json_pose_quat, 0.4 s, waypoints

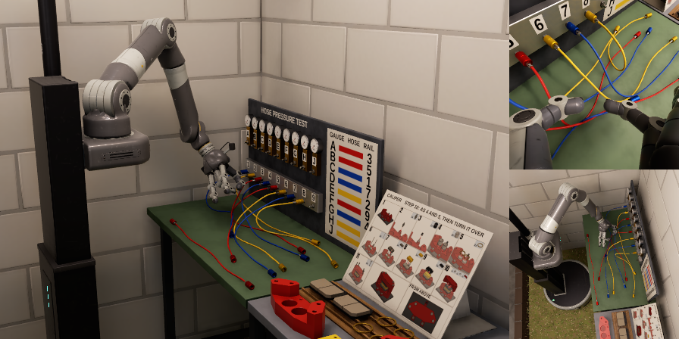R 566 140 130, 39 -55 -74, -79 -61 5, 29, tips 0 -27 158, 30 124 157, 0 25 160, -30 124 157. Base. Camera -509 -1946 830, 47 85 -26, 88 -48 -1
{"arm": {"position": [0.566, 0.140, 0.130], "rotation": [0.178, 0.842, -0.401, 0.314], "gripper": 0.029, "thumb": [0.000, -0.027, 0.158], "index": [0.030, 0.124, 0.157], "middle": [0.000, 0.025, 0.160], "ring": [-0.030, 0.124, 0.157]}, "base": [0.000, 0.000, 0.000]}

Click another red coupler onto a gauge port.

{"arm": {"position": [0.492, 0.022, 0.094], "rotation": [0.267, 0.719, -0.589, 0.253], "index": [0.030, 0.124, 0.158], "middle": [0.000, 0.026, 0.161]}}
